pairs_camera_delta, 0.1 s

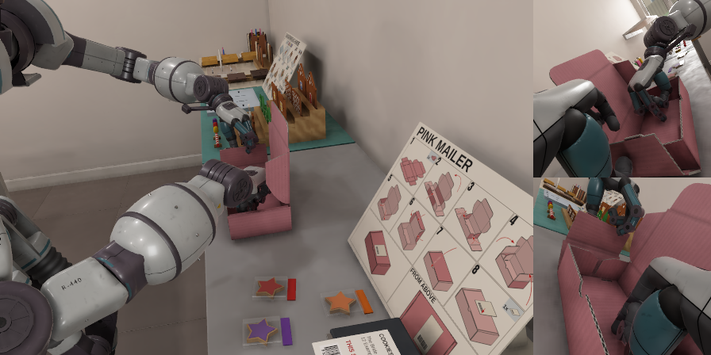R -25 76 1085, 16 68 71, 41 -70 58, 0, tips 29 54 100, 28 50 149, 8 54 93. L -58 -63 1192, 33 94 8, -48 9 87, 26, tips 24 -26 133, 25 -90 135, 8 -54 93. Base. Camera 571, -9 -89 -45

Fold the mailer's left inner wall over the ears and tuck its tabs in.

R: position x=+1 y=+16 z=+7 rotation rx=-0.7 ry=+0.0 rz=+0.1 thumb thumb_x=+0 thumb_y=+0 thumb_z=+0 index index_x=-1 index_y=+2 index_z=+1 middle middle_x=+0 middle_y=+0 middle_z=+0 | L: position x=+5 y=+3 z=-39 rotation rx=-5.0 ry=+4.1 rz=-1.7 grip=+1 thumb thumb_x=+1 thumb_y=+0 thumb_z=+0 index index_x=+0 index_y=+0 index_z=+0 middle middle_x=-1 middle_y=+0 middle_z=+0 | base forward=+0 left=+0 turn_left=+0.0
